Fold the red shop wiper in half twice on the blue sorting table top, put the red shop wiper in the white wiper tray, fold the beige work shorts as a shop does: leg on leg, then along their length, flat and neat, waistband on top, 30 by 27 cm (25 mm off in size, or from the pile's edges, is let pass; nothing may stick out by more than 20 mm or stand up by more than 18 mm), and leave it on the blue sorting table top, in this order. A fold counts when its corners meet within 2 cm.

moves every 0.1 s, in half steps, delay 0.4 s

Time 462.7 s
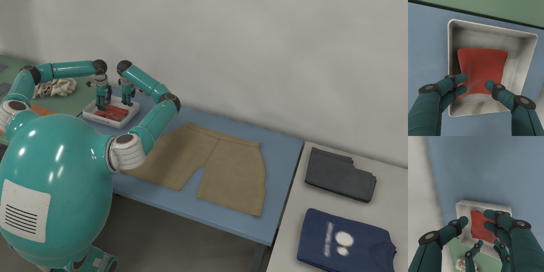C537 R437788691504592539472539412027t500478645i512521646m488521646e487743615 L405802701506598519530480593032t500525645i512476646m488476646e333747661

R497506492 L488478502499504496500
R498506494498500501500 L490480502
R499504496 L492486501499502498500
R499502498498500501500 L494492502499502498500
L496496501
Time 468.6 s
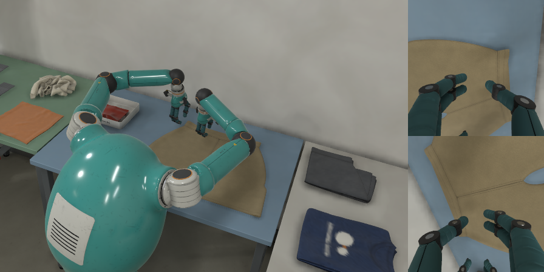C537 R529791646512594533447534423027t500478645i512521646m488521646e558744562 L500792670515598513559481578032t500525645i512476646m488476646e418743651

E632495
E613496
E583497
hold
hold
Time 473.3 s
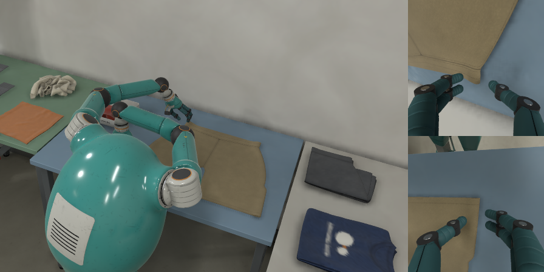C537 R441812610507599489406510531033t500475645i512524647m488524646e502754580 L502813698550585515420539546045t500531645i512470647m488470646e410763650

hold
hold
R502502499 L502502499501500502500
R502506499 L504504500500500504500
R504510498502500499500 L506506499500498504500
R504510498 L507506501501498506500
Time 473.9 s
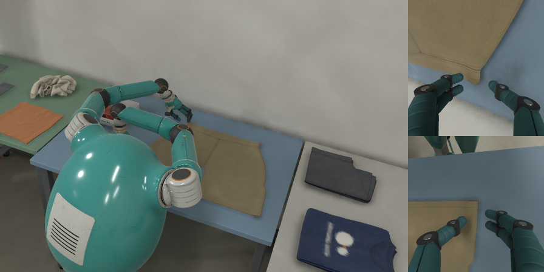C537 R440813610507599489406510533033t500475645i512524647m488524646e501754580 L502813698550585515419540544045t500531645i512470647m488470646e410763649

R504510498502500499500 L505506502501498506500
R502510499504500498500 L506508499501498506500
R502512499 L506510499502498508500
R504512498502498499500 L507508501502498508500
R504510498 L507506501501498506500
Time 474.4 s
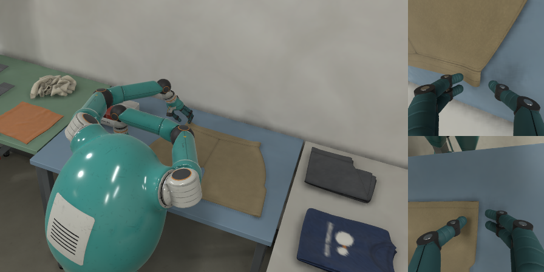C537 R441815609508599490406511533033t500475645i512524647m488524646e502755580 L504815699545588516417535543045t500531645i512470647m488470646e413763650

R504510498502500499500 L506508499501498506500
R504510498504500498500 L504508500501498506500
R504510498504500500500 L507508501501498506500
R504510498 L507508501503498505500
R502508499502500499500 L506506499503498505500
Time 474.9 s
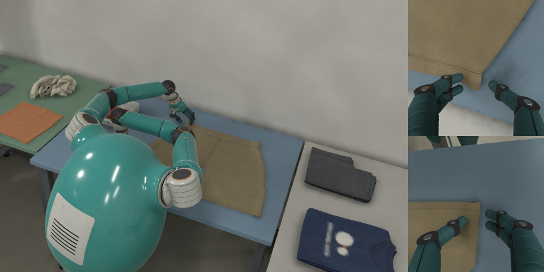C537 R442818609509599492406511532033t500475645i512524647m488524646e503756580 L505817699540590518414530542045t500531645i512470647m488470646e418763649

R502506499 L504508498500498504500
Lt500501501
hold
hold
L500502500500500500500
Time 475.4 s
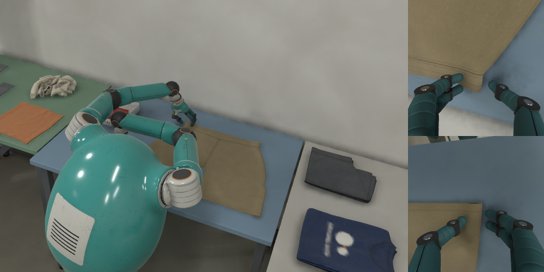C537 R442820609509599495406510533033t500475645i512524647m488524646e504757580 L507818699535592520412525540044t500531645i512470647m488470646e422762649

Lt500502501
hold
hold
hold
hold
hold
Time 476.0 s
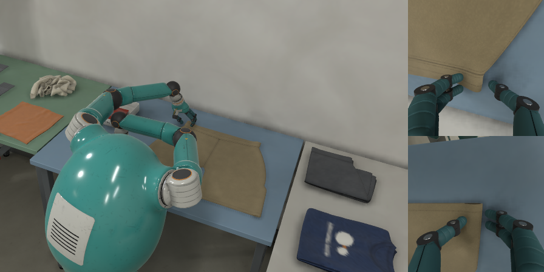C537 R442821609509599495406510533032t500475645i512523646m488523646e505757580 L507818699534592520412524540045t500531646i512470647m488470646e423762649

R500502500 Lt500502500
R500504500
R500506500m500500501
R500506500
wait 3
R505508497502500508500t500505500i500496501m500496501 Lt500496500i500505500m500505500
R509510496504502514500 Lt500495500
R511508495 L502504499497500499500t500495500i500505500
R510508498t500505500i500495500m500495500 L504504498t500495500i500505500m500504500
R508508498t500504500i500494500m500495500 L504504498t500495500i500505500m500504500
R510508498t500504500m500495500 Lt500495500i500505500m500504500
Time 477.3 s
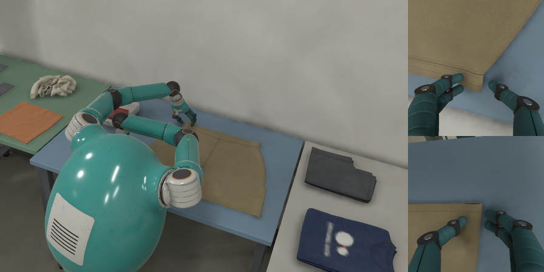C537 R443821608503600497406504533027t500478645i512521647m488521646e509759580 L507818699534592520412524540040t500529645i512472647m488472646e423762649

R508508498t500504500i500495500m500495500 L504504498t500496500i500505500m500504500
R508508498499500498500t500504500i500495500m500496500 Lt500496500i500505500m500504500
R507508497498500496500t500504501i500495500m500496500 L502504499t500496500i500505500m500504500
R507508497t500503501i500495500m500496500 L504504500t500496500i500505500m500504500
Rt500503500i500495500m500496500 L504504500t500496500i500505500m500504500
